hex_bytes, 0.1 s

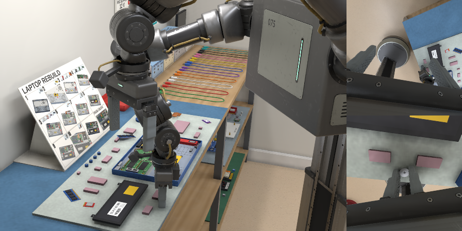R -1 745 1200, 0 100 0, -6 0 100, 19. L -68 395 881, 0 100 0, -62 0 79, 110. Base. Camera 766, 2 37 93, 100 -4 0

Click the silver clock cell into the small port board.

7FB80779A7FF7FF80AE20800800800800800800000800800800
